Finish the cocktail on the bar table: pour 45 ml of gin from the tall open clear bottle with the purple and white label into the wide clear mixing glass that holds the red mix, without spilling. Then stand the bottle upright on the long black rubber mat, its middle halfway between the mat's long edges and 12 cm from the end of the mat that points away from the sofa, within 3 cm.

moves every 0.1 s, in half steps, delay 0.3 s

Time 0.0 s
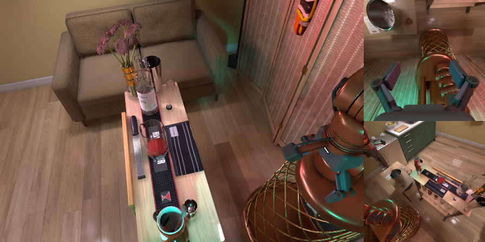C550 R565617308500600500478500598096e611559342

hold
R500506500
R500518500e500518500
R500534500e500536500
R497548500e500546500
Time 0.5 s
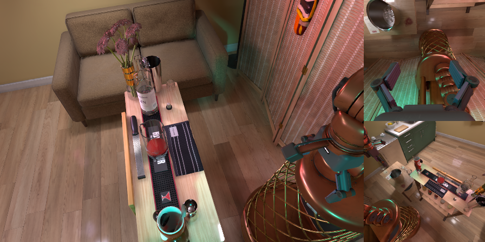C550 R565617308500600500478500598096e611559342

R499552501e500544500
R500546500e501542501
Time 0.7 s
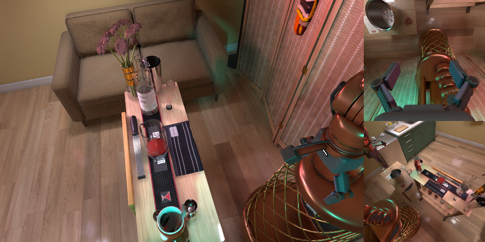C550 R565620308500600500478500598096e611560342

R500540500e500540500
R500538500e500540500
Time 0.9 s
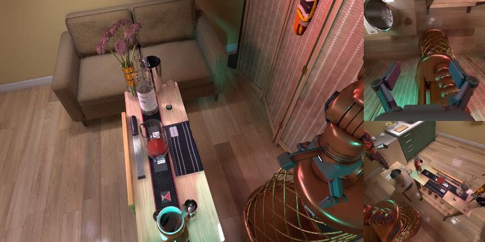C550 R564626308500600500478500598096e611565342

R500532500e500540500
R500518500e499530499
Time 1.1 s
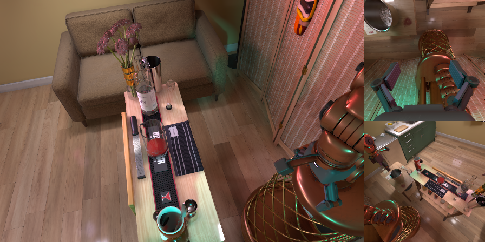C550 R565631308500600500478500598096e611570342

hold
hold
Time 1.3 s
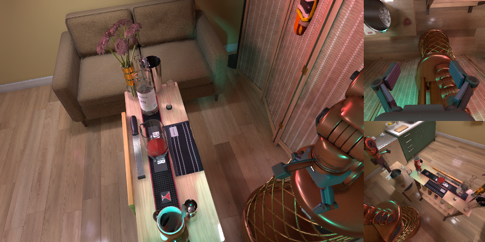C550 R565635308500600500478500598096e611574342

hold
hold
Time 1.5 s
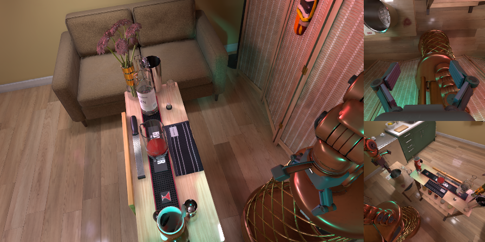C550 R564636308500600500478500598096e611577342

R495502509500500503500
R488504519499502507500
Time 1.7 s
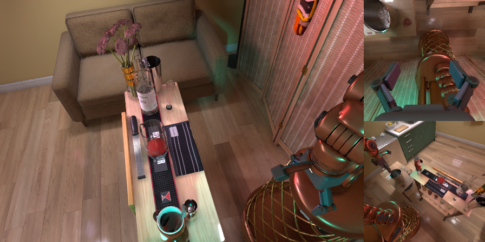C550 R564636308500600500478500598096e611578342

R476508535496504513500
R467510551497506519500
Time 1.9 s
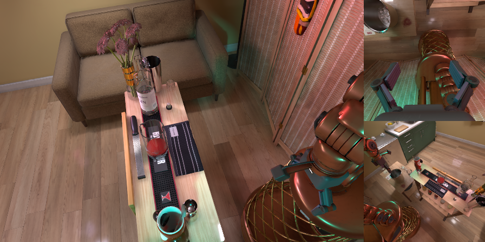C550 R564636308500600500478500598096e611578342

R458514570497508524500
R448516580494510530500
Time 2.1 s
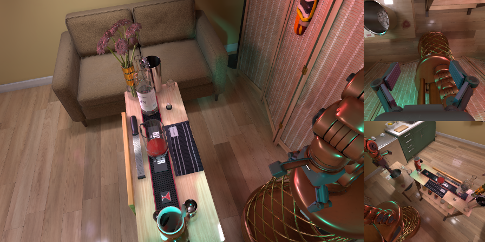C550 R563637311496600499479500598096e612578343

R443518586494510533500
R443516589496510534500
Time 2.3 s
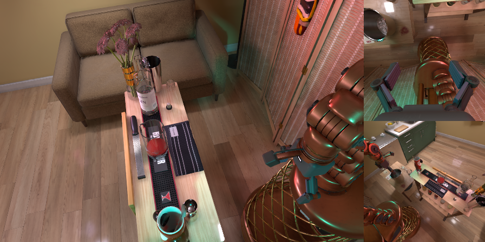C550 R558638317489599498482500598096e614578347

R444518590499510534500
R444518590499510534500
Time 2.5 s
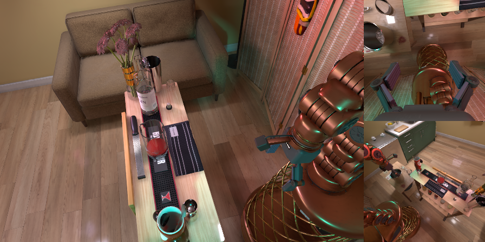C550 R552641326479598496485501599096e617578353

R444516590497510536500
R443518592499512534500
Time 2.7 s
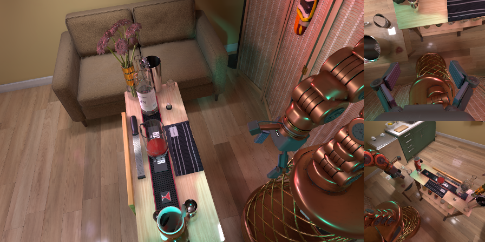C550 R546643335468595496489501599096e621580359

R443516592500512533500
R444516590500510533500
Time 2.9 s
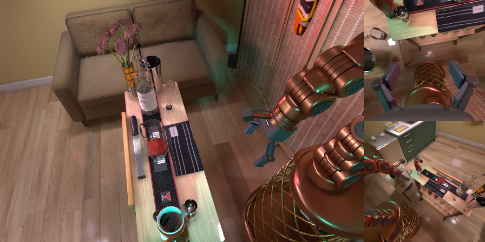C550 R540645345457590496492500600096e624581364

R443516592501510534500
R444518590503512532500
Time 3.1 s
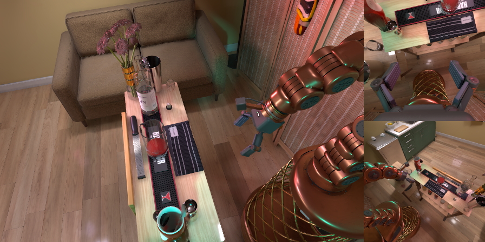C550 R534647354447585498496500600096e625583368

R443516592501512531500
R444518593501512531500
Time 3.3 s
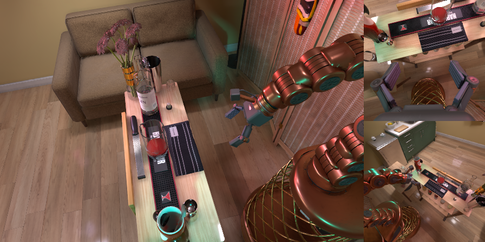C550 R528649364437578499500501600096e625586372

R444518593503512532500
R446518591504512531500
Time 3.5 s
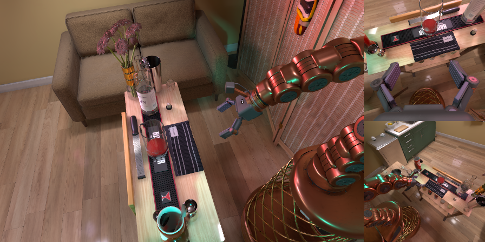C550 R521651373429571503504500600096e624588375

R444520593504510528500
R443518592504510528500
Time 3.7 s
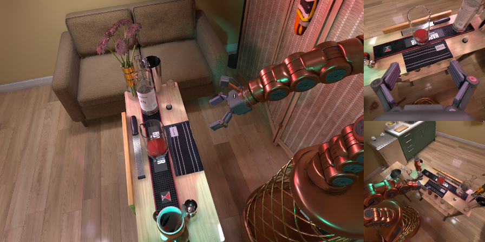C550 R515653383422563506508500600096e621591378

R441518590504512528500
R440522589505512527500
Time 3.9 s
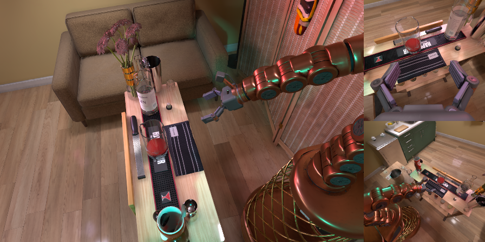C550 R509655393417555510512500599096e617593381

R438522585505510527500
R437526580507510528500e412542525
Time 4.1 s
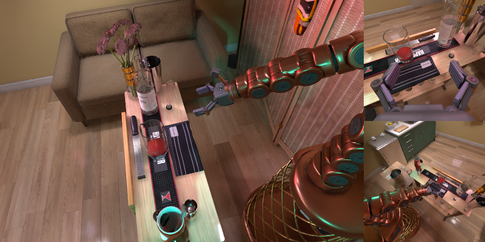C550 R503657402412546513515500599096e612596385

R434528575507510528500e403548520
R431532567507508528500e403556522
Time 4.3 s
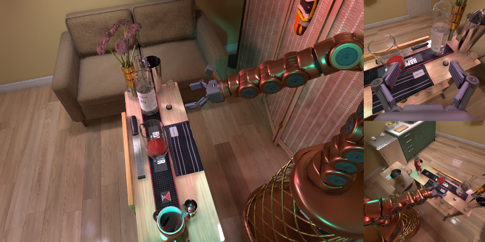C550 R496659412409538517519500598096e604600389

R437530554507506525500e412558522
R445524536505504521500
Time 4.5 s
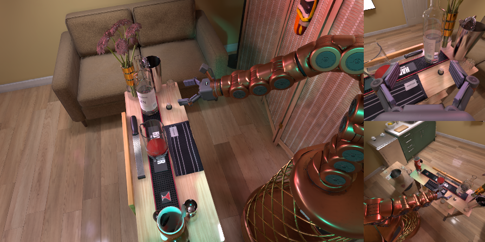C550 R489662420407529521522500598096e595604393

R463518520505502515500
R476514511503502508500
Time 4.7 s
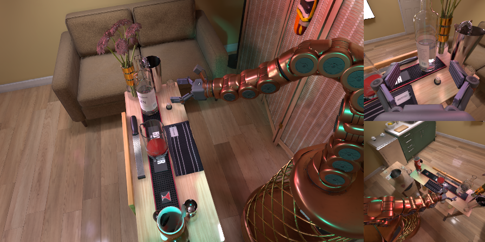C550 R482665427405520523524500597096e585610396

R490508505502502504500
hold
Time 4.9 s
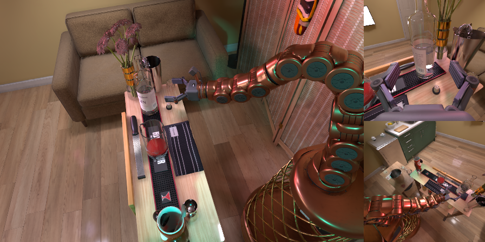C550 R476668430404514524524500597096e578615399

hold
hold
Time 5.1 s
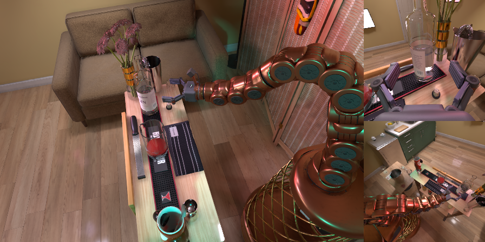C550 R474669431404512525525500597096e574618399

R486500501
R470498503
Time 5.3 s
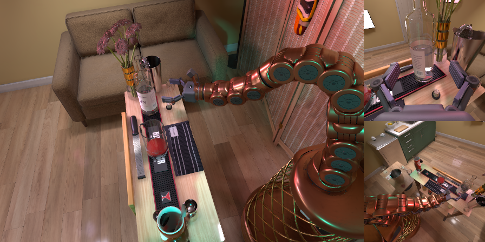C550 R475669431404511525525500597096e573618399

R449500508
R434498510
R426502513
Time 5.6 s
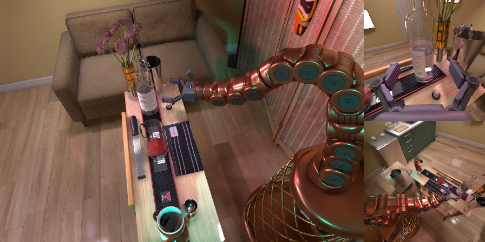C550 R474669431404511525525500597096e572619399

R433504514
R444504514
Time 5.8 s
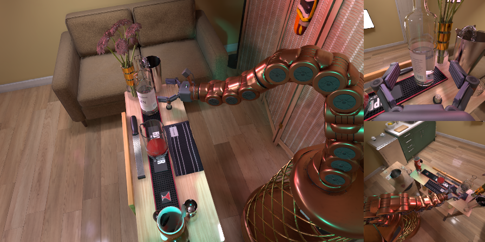C550 R469669432404511525525500597096e569620400

R455502510
R471500508
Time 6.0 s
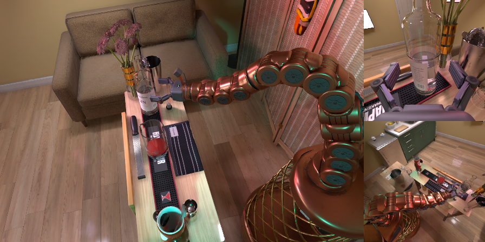C550 R460669433404511525525500597096e563622401

R482504505
R490502502
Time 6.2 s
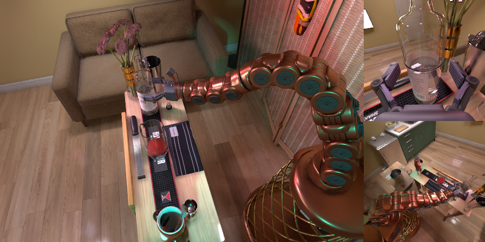C550 R454670435404511525525500597096e558625402

hold
R500498500
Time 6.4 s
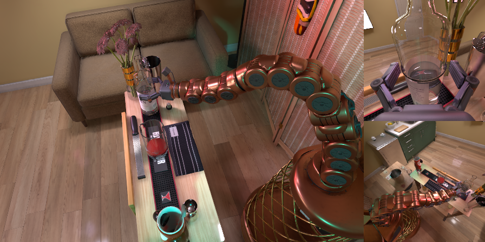C550 R450670436404511525525500597096e556626403

hold
R500500500500500500460
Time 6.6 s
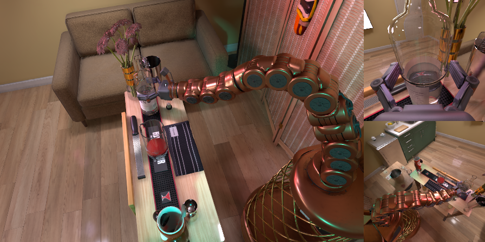C550 R449670436404511525525500597096e555627403

R500500500500500500460
R500500500500500500460
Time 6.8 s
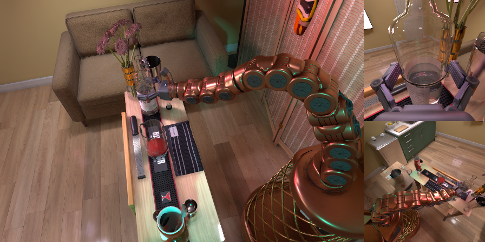C550 R449670436404511525525500597096e555627403

R500500500501500501460
R500500500500500500460
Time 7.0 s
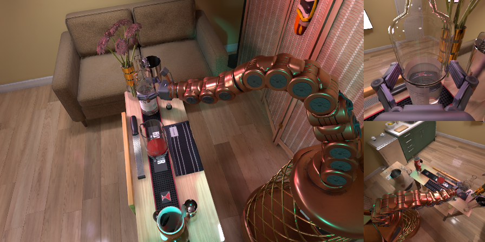C550 R449670436404511525525500597093e555627403

R500500500500500500460
R500500500499500501490
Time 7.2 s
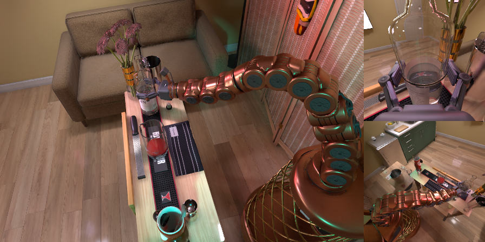C550 R449670436404511525525500597078e555627403

R500500500499500501490
R500498500500500500490
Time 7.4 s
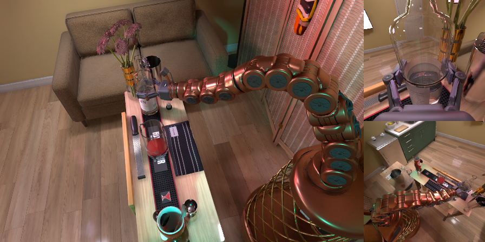C550 R449670436404511525525500597074e555627403

R500486500
R504470498501500499500
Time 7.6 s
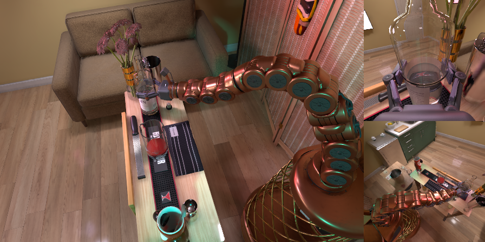C550 R449670436404510525525500597074e555627403

R518442489510500498500
R532426480518498498500
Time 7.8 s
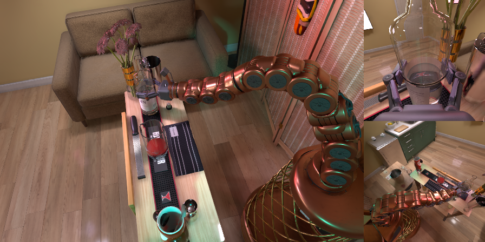C550 R449670436404511525525500597074e555627403

R548428471525498496500
R558440466532498494500
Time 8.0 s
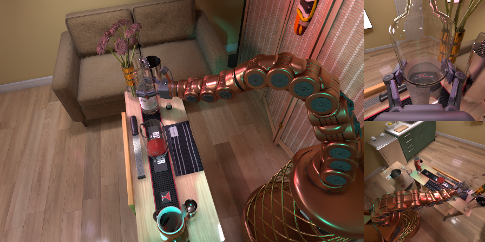C550 R450667436404512525525498597074e556626402

R557462468538498491500
R547472473538498491500
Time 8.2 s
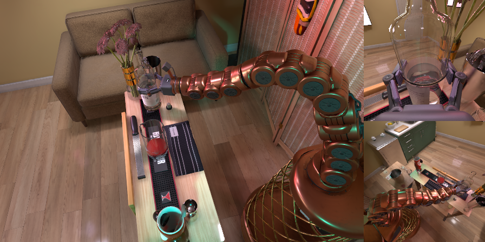C550 R454659433404511525524490596074e560620399

R537480480538498491500
R530484482538500491500
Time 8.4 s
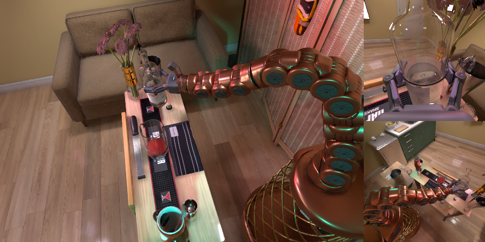C550 R461655429404511526524478595074e565615393

R522490488538500491500
R517490491538500494500
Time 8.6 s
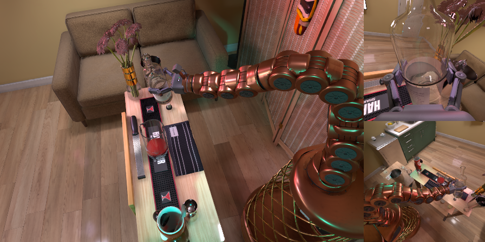C550 R466652427404510527522464591074e568612386

R511492494538500491500
R508494494538500491500
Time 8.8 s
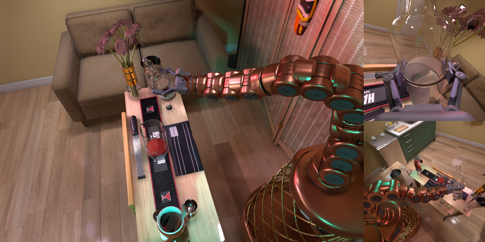C550 R469652425405510529520451585074e570612379

R507494495538500491500
R506498497538500491500
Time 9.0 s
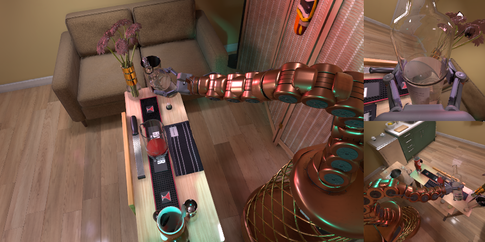C550 R470651424405508530519439577074e570613374

R506498500538500491500
R506498500538500491500
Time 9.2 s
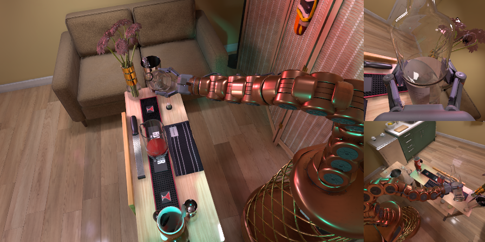C550 R471651424405507531517429568074e569615369

R504498498538500491500
R501498499535500491500
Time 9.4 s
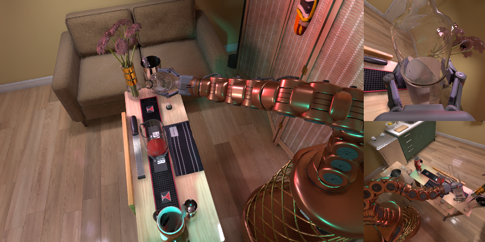C550 R471651423405506532514420558074e568618365

R501496499532500492500
R501494499531500493500e497518486
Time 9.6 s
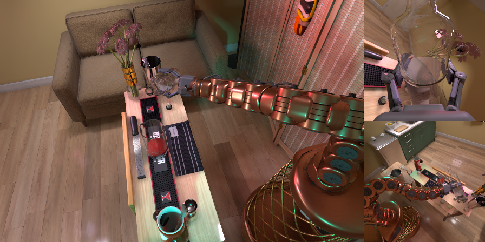C550 R472651423405505532511412546073e567622362

R503496500527500495500e498506496
R503496500522500496500e500498503
